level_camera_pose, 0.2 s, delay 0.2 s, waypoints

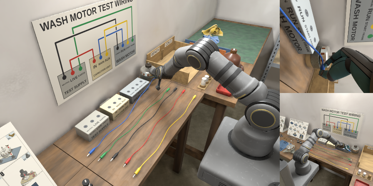R 98 643 1024, 31 77 56, -72 -20 67, 1, tips 13 30 104, 14 49 105, 5 38 53. Base. Camera 742, 0 60 80, 100 0 0
R524661506531577556428480567001t500500500i500500500m500500500 B500500500

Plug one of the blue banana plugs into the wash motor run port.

R524660506531577555429480567000t501509497i501492497m500499501 B500499500
